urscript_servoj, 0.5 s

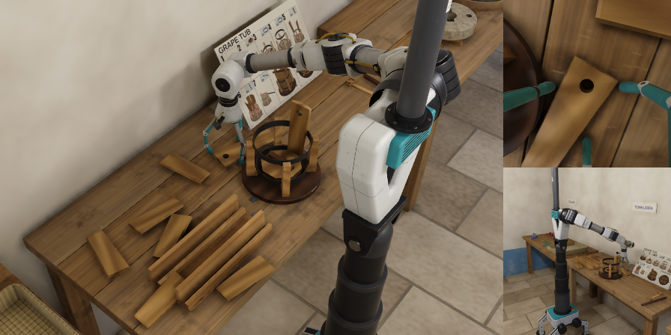R joints 62 28 -85 45 -102 67 -147, 635 -225 11, -1 0 -100, 97 -25 -1, 109, tips 0 -61 199, 52 30 199, -53 30 199. Torso joints 522. Base. Camera -389 896 1459, 45 -54 -71, -77 -64 0
servoj([1.0883, 0.4940, -1.4830, 0.7875, -1.7795, 1.1740, -2.5727])
rq_move(97)
set_thumb([0.000, -0.061, 0.199])
set_index([0.052, 0.030, 0.199])
set_middle([-0.053, 0.030, 0.199])
set_torso([0.522])
set_base([0.000, 0.000, 0.0000])

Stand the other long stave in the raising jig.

servoj([1.0846, 0.4923, -1.4833, 0.7835, -1.7808, 1.1678, -2.5751])
rq_move(118)
set_thumb([0.000, -0.052, 0.199])
set_index([0.044, 0.025, 0.199])
set_middle([-0.045, 0.026, 0.199])
